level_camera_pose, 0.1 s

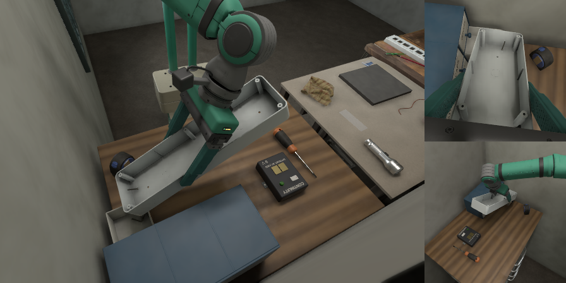R -50 430 273, -41 88 -22, -43 3 90, 102. Camera 613, 5 80 60, 100 -6 0
R488607318459588478457503590102

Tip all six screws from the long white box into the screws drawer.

R487606317461590479461504592096
